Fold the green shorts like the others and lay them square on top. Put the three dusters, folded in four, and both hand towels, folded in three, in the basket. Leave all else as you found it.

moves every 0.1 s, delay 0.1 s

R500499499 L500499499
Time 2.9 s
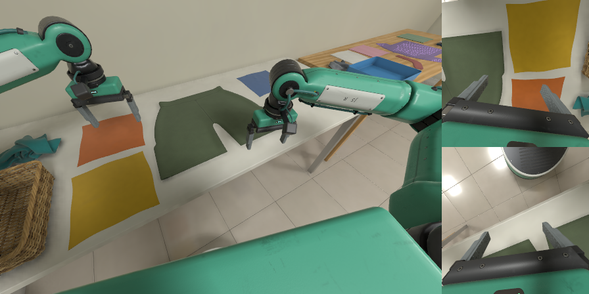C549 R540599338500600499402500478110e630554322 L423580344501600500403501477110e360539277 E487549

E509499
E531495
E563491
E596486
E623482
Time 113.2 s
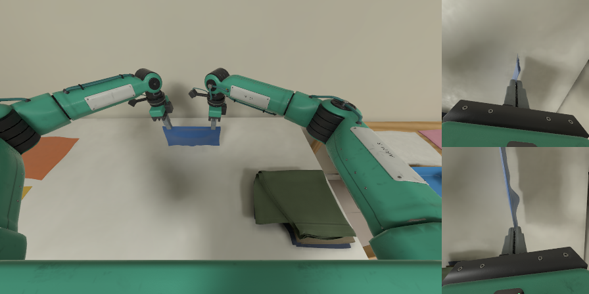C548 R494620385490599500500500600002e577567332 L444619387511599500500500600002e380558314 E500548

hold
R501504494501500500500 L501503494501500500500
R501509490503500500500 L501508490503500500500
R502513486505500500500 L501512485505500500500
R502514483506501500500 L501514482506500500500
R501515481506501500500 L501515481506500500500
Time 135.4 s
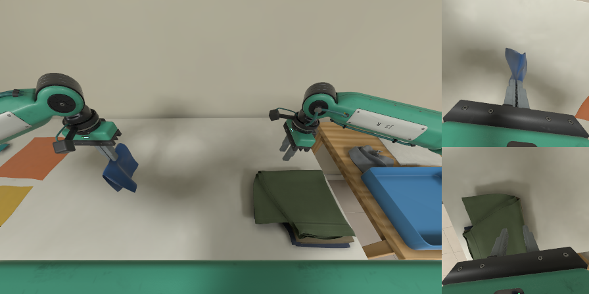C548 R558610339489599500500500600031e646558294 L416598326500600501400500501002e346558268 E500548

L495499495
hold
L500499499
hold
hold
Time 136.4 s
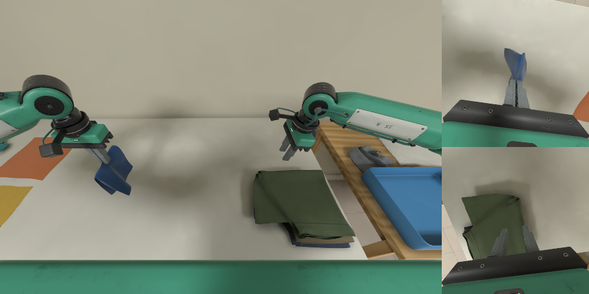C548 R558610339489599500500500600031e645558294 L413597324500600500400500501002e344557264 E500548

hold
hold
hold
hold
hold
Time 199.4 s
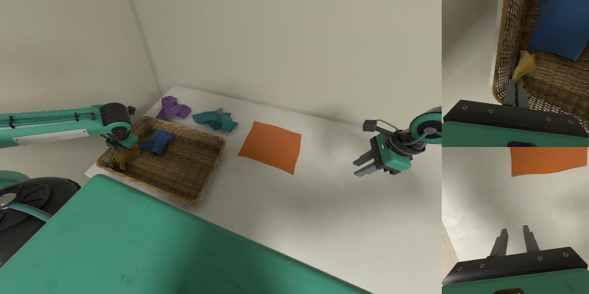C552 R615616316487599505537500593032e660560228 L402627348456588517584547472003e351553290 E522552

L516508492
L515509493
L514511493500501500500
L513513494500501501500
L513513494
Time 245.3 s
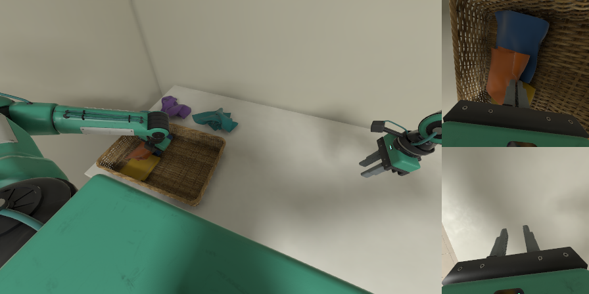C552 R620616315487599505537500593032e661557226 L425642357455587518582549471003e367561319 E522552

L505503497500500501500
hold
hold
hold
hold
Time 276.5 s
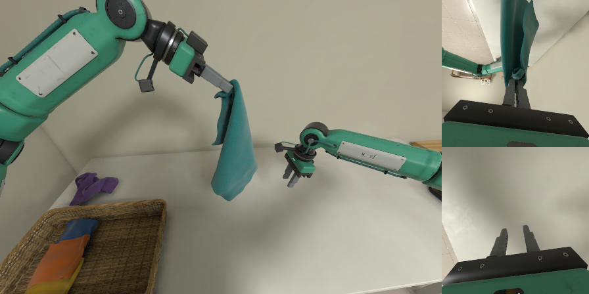C536 R568621356486599499490500600032e646562295 L506525345580557515487493599004e388541309 E495536

hold
hold
hold
hold
hold
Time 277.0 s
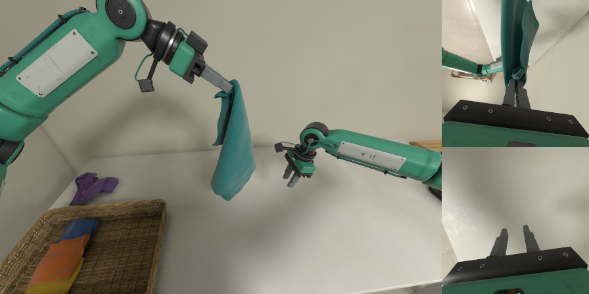C536 R568621356486599499490500600032e646562295 L506525345580557515487493599004e388541309 E495536

hold
hold
hold
hold
hold
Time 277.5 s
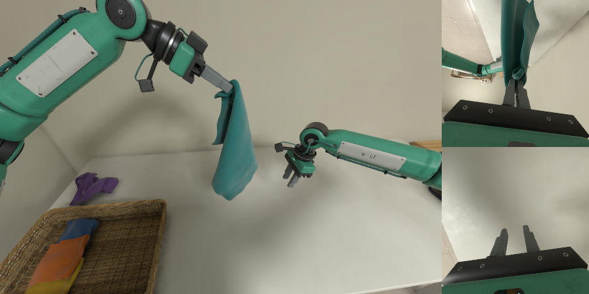C536 R568621356486599499490500600032e646562295 L506525345580557515487493599004e388541309 E495536

hold
hold
hold
hold
hold
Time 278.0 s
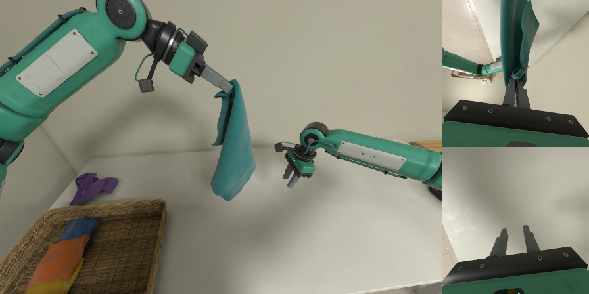C536 R568621356486599499490500600032e646562295 L506525345580557515487493599004e388541309 E495536

hold
hold
hold
hold
R499497499500500502500 L499500498503502502500
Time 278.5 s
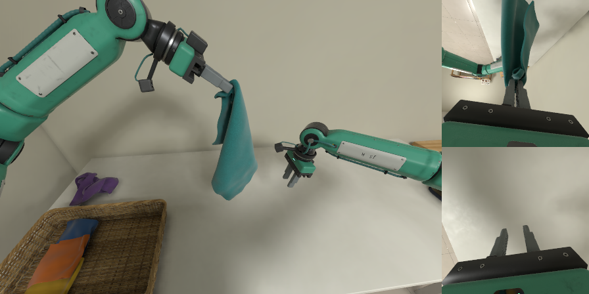C536 R568621356486599499490500600032e646562295 L506525345580557515487493599004e388541309 E495536

R499496498500500503500 L499501498506505504500
R500495498500500505500 L499501497508507507500
R500494498500500506500 L498502497509509509500
R500493497499500506500 L498502497510510509500
R499493497499500507500 L498502497511511508500
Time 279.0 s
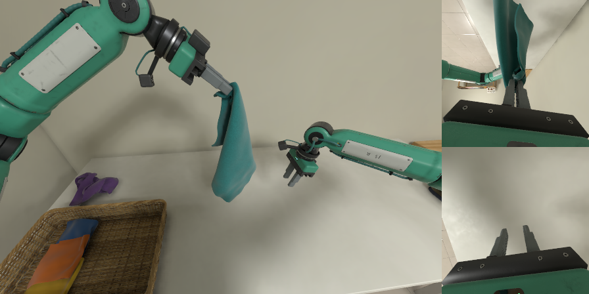C536 R568620356479598498491500600032e647563292 L506526344576564514498481598004e390539310 E495536

R499493498500500507500 L498502497511511508500
R500493498500500507500 L498502497510511508500
R499493497499500507500 L498503496510511508500
R499493497499500507500 L498503496510511507500
R499492497499500507500 L498503497510511507500
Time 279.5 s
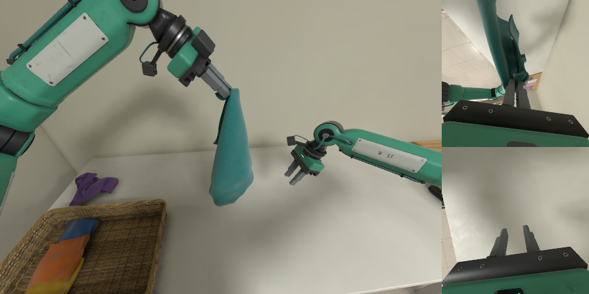C536 R568617355466594497491500600032e650563288 L505528343568572512522464591004e394537312 E495536

R499492496500500507500 L498502497509512507500e505494501
R499492496500500507500 L498502496509512506500
R500492496499500507500 L498502496509512506500
R499492497499500508500 L498503497508513506500
R499492497499499508503 L498503497508513506500
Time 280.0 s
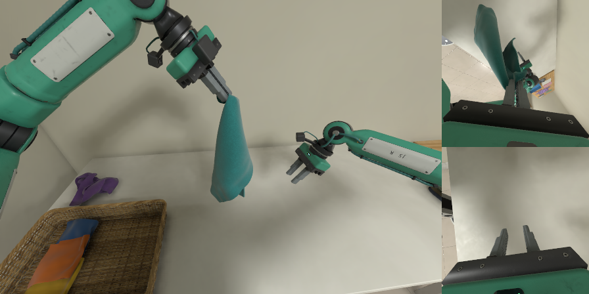C536 R568613354454589496491500600032e653564284 L505530342561578511546453575004e396535313 E495536

R499491496499500508500 L498504497508513505500
R498491495499500508500 L497503496508514505500
R498490495499500508500 L497503496507514506500
R498490495499500509500 L498503496507514506500
R499490495500500509500 L498504496507515506500
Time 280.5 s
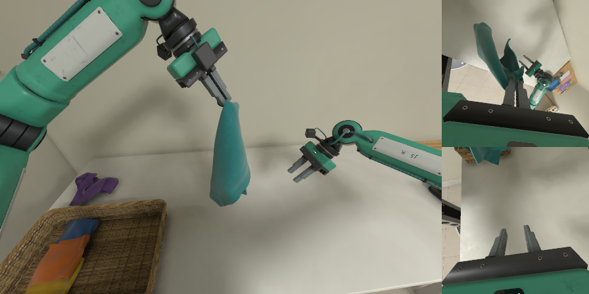C536 R568609352441581494491500600035e655565279 L504532341555583508568450554004e399535314 E495536

R499491496500500508504 L498503497507515505500
R498491496499500508500 L498503497507514504500
R498490496499500508500 L498503496507514504500
R498491496500500507500 L499503496507515504500e503499501
R498492496500500507500 L499502496507515504500e503499501
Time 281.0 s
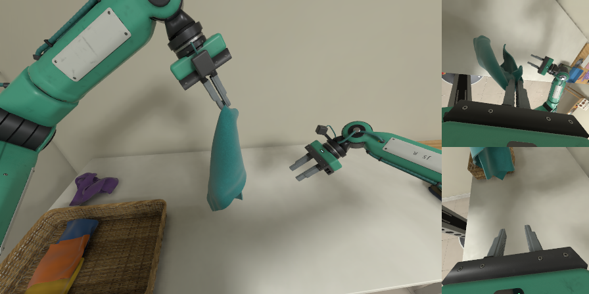C536 R568604350429570493491500600039e656565275 L504535340548587505584452526004e402536316 E495536

R498493496499500507500 L499502496507514503500
R498493496499500506503 L499502497507514502500
R498492496499500506500 L499502497507515502500
R498492497500499506500 L499502496507515503500
R498493497500499506500 L500502496507515503500
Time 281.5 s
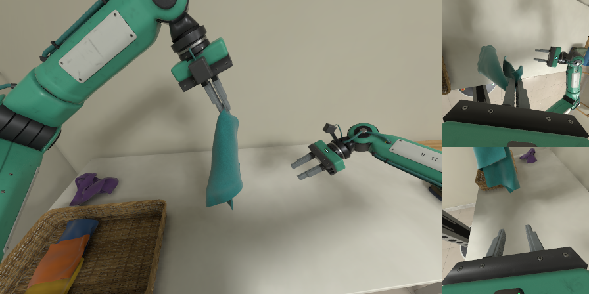C536 R567600349421560493491500600042e657565272 L504537339545589504589455495004e404537317 E495536

R498493496499500506500 L500502496507515502500
R498493497499500506500 L500501496507514502500
R498494497500500506503 L499501496507514502500
R498494497500500505500 L500502496507515501500
R498493496500500505500 L500502496507516501500e502502501
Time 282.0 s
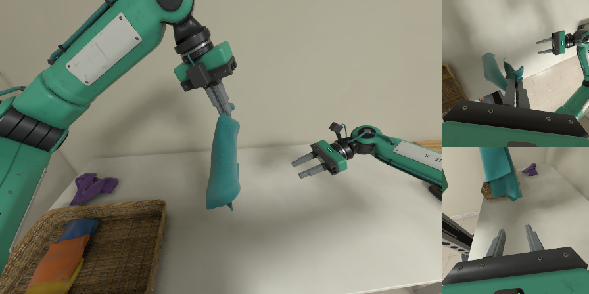C536 R566597348414551492490500600045e658566270 L504538338541591504586462465004e406538318 E495536

R498493497499500505500 L500501496507515501500
R498494497499500505500 L501501496507515501500
R498494497500500505500 L501501497507515501500
R498495497500500504504 L501501497506515501500
R498495497500500504500 L501501496506516501500
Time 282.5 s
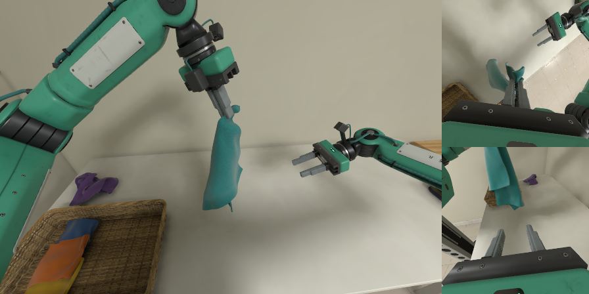C536 R566594347410542492491500600045e659566269 L505539337541591504572471437004e407540319 E495536

R498494497500500504500 L501501496507515501500
R498495497499500504500 L501500496507514500500
R498496498499500503500 L500500496506513500500
R498497499500500502500 L500500497504510500500
R498497498 L500500498503507500500
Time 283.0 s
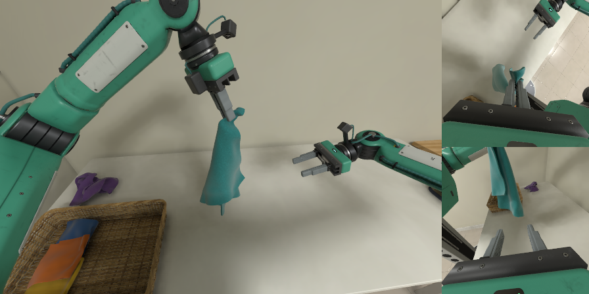C536 R565592346407536491491500600049e659566268 L506540335541591504553480417004e409542320 E495536

R499498498500500501500
hold
L499499498500501500500
hold
hold
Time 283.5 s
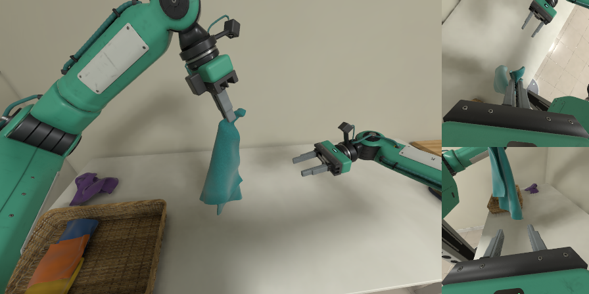C536 R565591346406534491491500600049e659567268 L507540335541591504547482414004e410543320 E495536

hold
hold
hold
hold
hold
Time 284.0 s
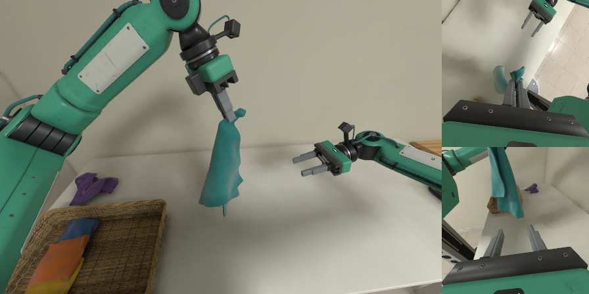C536 R565591346406534491491500600049e659567268 L507540335541591503547482414004e410543320 E495536

hold
hold
hold
hold
hold
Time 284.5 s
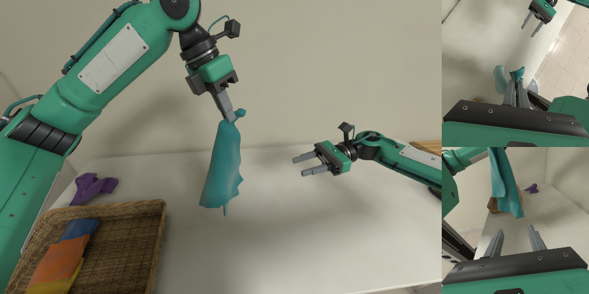C536 R565591346406534491491500600049e659567268 L507540335541591504547482414004e410543320 E495536

hold
hold
hold
hold
hold
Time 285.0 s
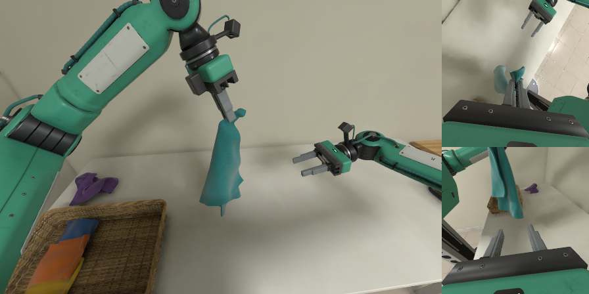C536 R565591346406534491491500600049e659567268 L507540335541591504547482414004e410543320 E495536

hold
hold
hold
hold
hold
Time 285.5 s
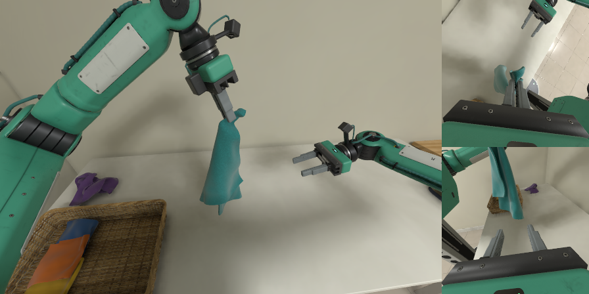C536 R565591346406534491491500600049e659567268 L507540335541591504547482414004e410543320 E495536

hold
hold
hold
hold
hold
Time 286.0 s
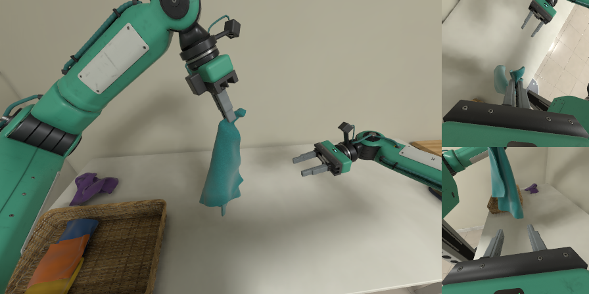C536 R565591346406534491491500600049e659567268 L507540335541591504547482414004e410543320 E495536

hold
hold
hold
hold
hold
R490493497500497499500
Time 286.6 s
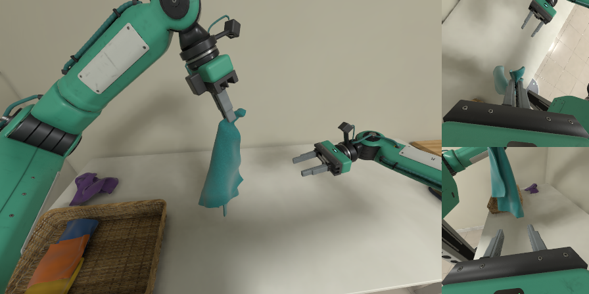C536 R565591346406534491491500600049e659567268 L507540335541591504547482414004e410543320 E495536

R479487494500494499500e495498516
R470484492501492499500
R466483490501490499500
R464486489500490498500
R465489489500492498500
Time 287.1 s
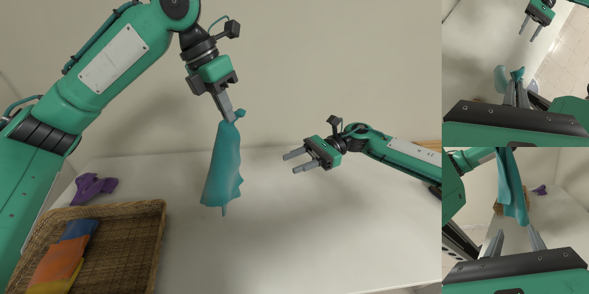C536 R554586343409536480479500598049e656566276 L507540335541591504547482414004e410543320 E495536

R465492488500494499500
R465494488500495500500
R465496489500496500500
R466498489e488498520
R466502488e489499517 Le498498499
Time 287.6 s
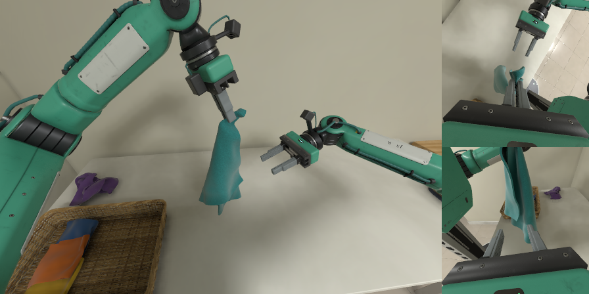C536 R535582337412537470467500595049e649568289 L507540335541591504547482414004e410543320 E495536

R467506487
R470510488
R473512490
R479511492
R485509493
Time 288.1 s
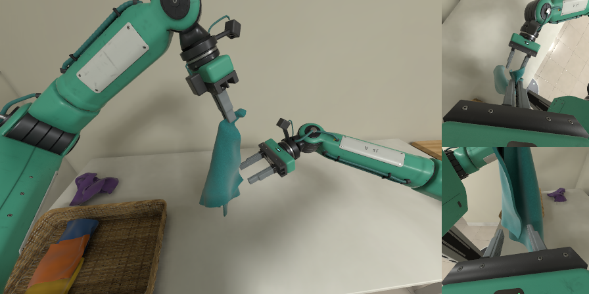C536 R518586332412537469467500594049e643569297 L507540335541591504547482414004e409542320 E495536

R492504496
hold
hold
hold
hold
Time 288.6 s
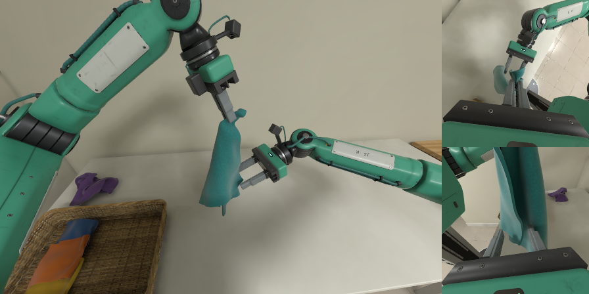C536 R514589330412537469467500594049e642571299 L507540335541591504547482414004e409542320 E495536

hold
hold
hold
R498500498500499500479
R498500498500499500464
R498500498
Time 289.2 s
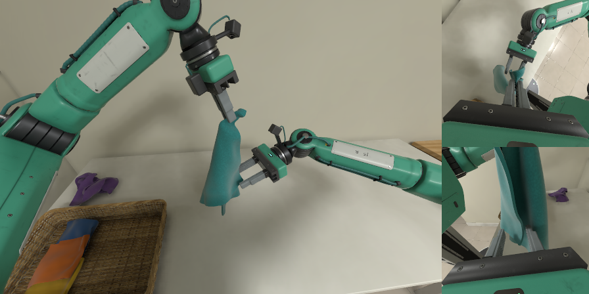C536 R514589330413537469466500594021e641571299 L507540335541591504547482414004e409542320 E495536

R498500498501500500479
hold
hold
hold
hold
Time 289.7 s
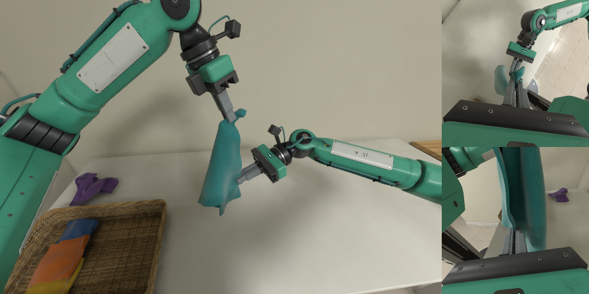C536 R513589330413537469466500594003e641571300 L507540335541591504547482414004e409542320 E495536

hold
hold
hold
hold
hold
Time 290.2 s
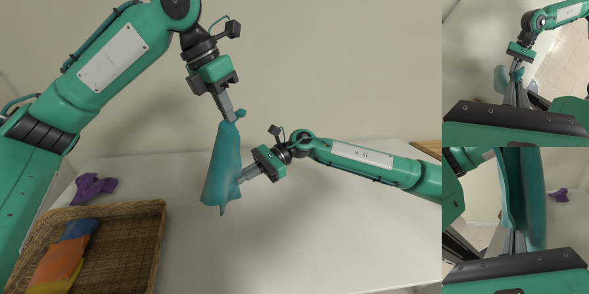C536 R513589330413537469466500594003e641571300 L507540335541591504547482414004e409542320 E495536

hold
hold
hold
hold
hold
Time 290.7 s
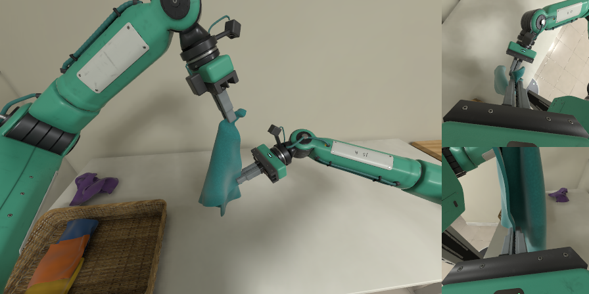C536 R513589330413537469466500594003e641571299 L507540335541591504547482414004e409542320 E495536

hold
hold
hold
hold
hold
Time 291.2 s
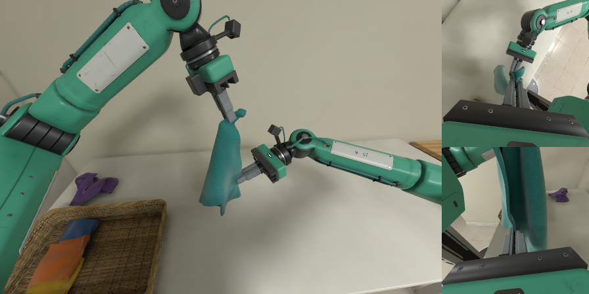C536 R513589330413537469466500594003e641571299 L507540335541591504547482414004e409542320 E495536

hold
hold
hold
hold
hold
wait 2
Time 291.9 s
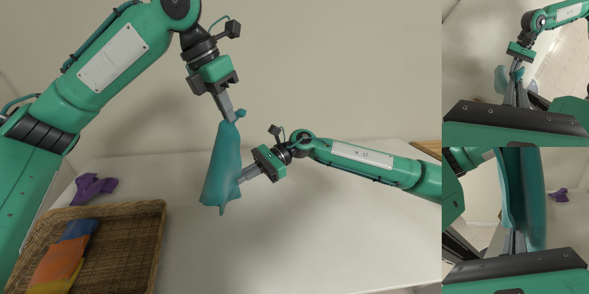C536 R513589330413537469466500594003e641571299 L507540335541591504547482414004e409542320 E495536

hold
hold
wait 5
R501497503500501498500 L496499501499496500500
R504494507501503497500 L492499505498492499500
R507493511503504495500 L489499508498488499500
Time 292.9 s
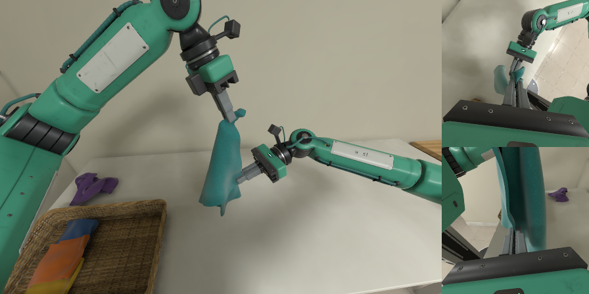C536 R514589331413538469467500594003e641570300 L506540335541591504549482415004e409542319 E495536

R508492514503504494500 L487499509497485498500
R508490515503504494500 L487499510497484498500
R508490515504504494500 L487500511496484498500
R508490515504504494500e499487502 L487500512496484498500
R507490516504504494500e499484503 L488500512497484498500
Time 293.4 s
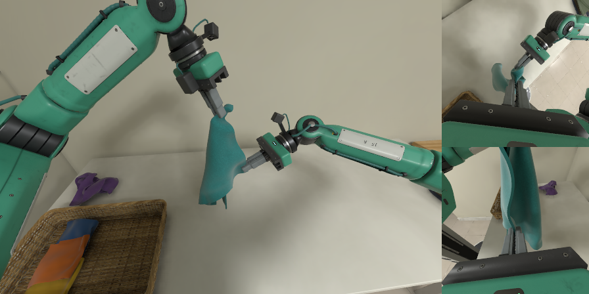C536 R519584339415548478474498596003e642565299 L500540341542590509569475432004e403542318 E495536

R506489516504505494500e498487503 L488499512497484497500
R506488515505505493500 L489499512497484497500
R506488516505504493500 L489500513497484497500
R505488516504504493500 L489500513497484497500
R505489516504505493500 L490500513497484497500
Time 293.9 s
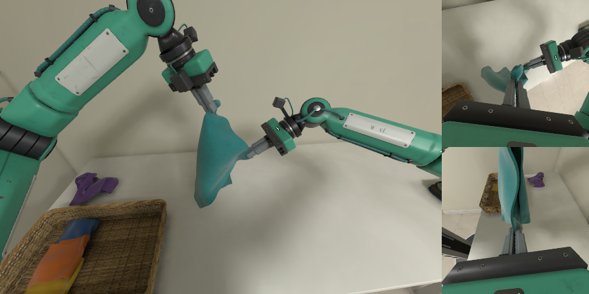C536 R523579348420560489481492598003e642557300 L494541349542589516585467458004e398543316 E495536

R505488517505505493500 L490500514497484497500
R504487517506504493500 L491500514497484497500
R503487517506504492500 L491501514498484497500e495497497
R502487516505505492500 L492501514498484497500
R502486517505505492500 L492500514498484496500
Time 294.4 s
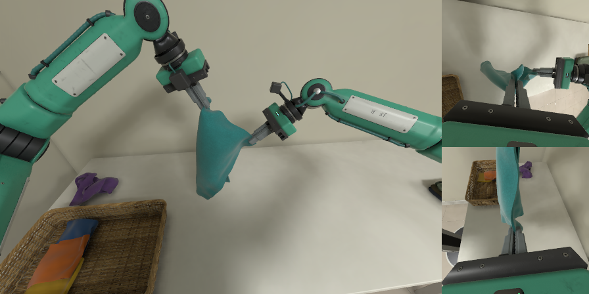C536 R526573358429571501487486598003e638550303 L490542357541588524591461487004e395543314 E495536

R502486517506504492500 L492500515498484496500
R502486518506505492500e488481508 L492501516497484496500
R502485518506505492500 L492501516498484496500
R502484518507504491500 L492501516498484496500
R501484518507504491500 L493502517498484496500
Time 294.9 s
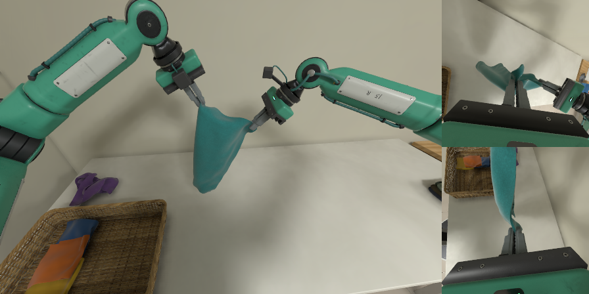C536 R527565369441580514493477597003e633541307 L486543366539586532587454516004e394543313 E495536

R501484519507505491500 L494503517498484496500
R501484520507505491500 L494503518499484496500
R501483519507505491500 L494502518499484496500
R500482519507505490500 L494502518499484496500
R500483519508505490500 L494502518499484496500
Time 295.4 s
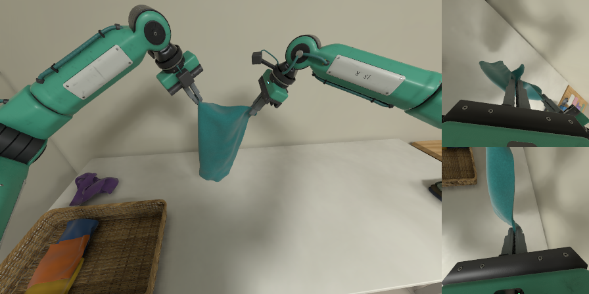C536 R529557380457586529496466594003e625532311 L483545377535585540575449543004e395543313 E495536

R500484518507504491500 L495503517499485496500
R499485516506504492500 L496502515499487496500
R499488512505503494500 L497501511500490497500e503499501
R499491508504502495500 L498501508500493498500e503498501
R500495503 L499499503500496499500
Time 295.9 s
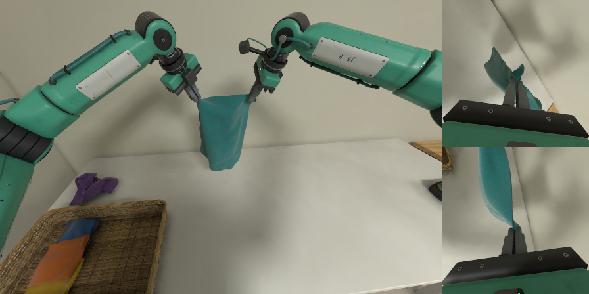C536 R529549390474587541497457590003e616524314 L480546386529584547558446561004e397543314 E495536

R500497500
R500499499501500500500 L500499498
hold
hold
hold
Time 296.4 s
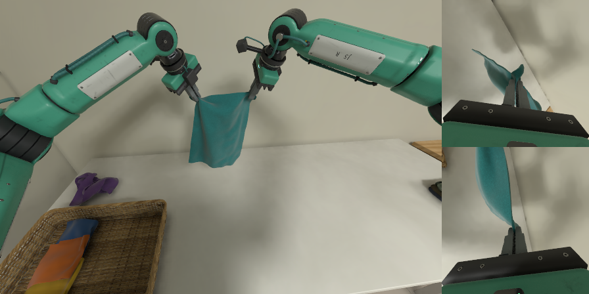C536 R529548391476587543496455589003e615523314 L480547387528583548555445563004e397543314 E495536

hold
hold
hold
hold
hold
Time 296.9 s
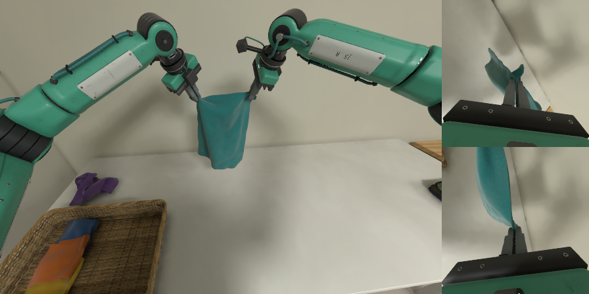C536 R529548391476587543496455589003e615523314 L480547387528583547555445563004e397543314 E495536

hold
hold
hold
hold
hold
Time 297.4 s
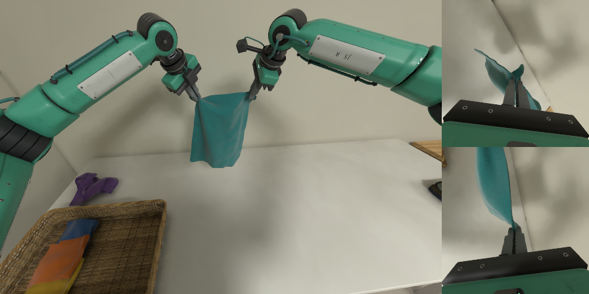C536 R529548391476587543496455589003e615523314 L480547387528583547555445563004e397543314 E495536

hold
hold
hold
hold
hold
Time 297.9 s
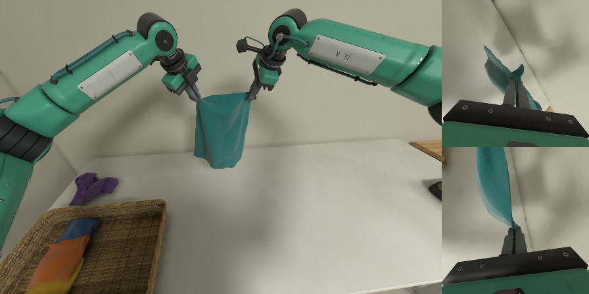C536 R529548391476587543496455589003e615523314 L480547387528583547555445563004e397543314 E495536

hold
hold
hold
hold
hold
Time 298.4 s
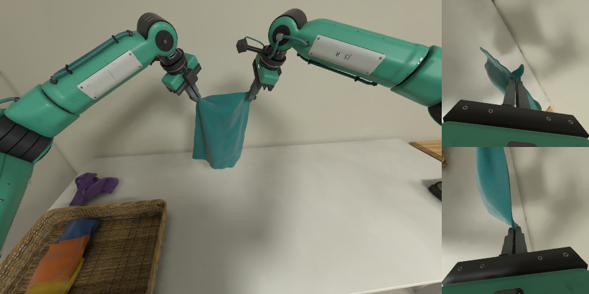C536 R529548391476587543496455589003e615523314 L480547387528583547555445563004e397543314 E495536

hold
hold
hold
hold
hold
